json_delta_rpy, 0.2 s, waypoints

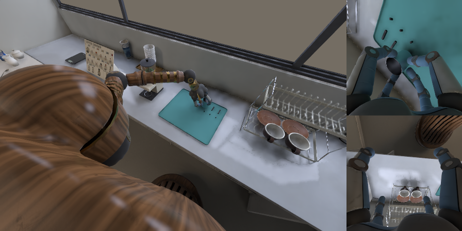R 365 -470 1303, 0 0 -100, 61 79 0, 195, tips 0 -110 179, 109 0 179, 0 109 179, -109 0 179. L 734 201 949, 33 -38 -87, -94 1 -35, 46, tips 0 24 174, 45 7 177, -7 -41 177, -22 0 172. Base. Camera 94 41 1640, 47 33 -82, 57 -82 0

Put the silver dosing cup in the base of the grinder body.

{"right": {"position": {"x": -0.3, "y": -0.5, "z": -0.2}, "rotation": {"roll": 0.1, "pitch": 0.0, "yaw": 0.4}, "middle": {"middle_x": 0.0, "middle_y": -0.1, "middle_z": 0.0}, "ring": {"ring_x": 0.1, "ring_y": 0.0, "ring_z": 0.0}}, "left": {"position": {"x": 0.0, "y": 0.0, "z": 10.0}, "rotation": {"roll": 0.0, "pitch": 0.0, "yaw": -0.1}, "grip": 0.16, "thumb": {"thumb_x": 0.0, "thumb_y": -0.2, "thumb_z": 0.5}, "index": {"index_x": -11.8, "index_y": -6.9, "index_z": -3.3}, "middle": {"middle_x": 6.7, "middle_y": 10.7, "middle_z": -3.7}, "ring": {"ring_x": -0.1, "ring_y": 0.0, "ring_z": 0.0}}, "base": {"forward": 0.1, "left": -0.1, "turn_left": -0.1}}
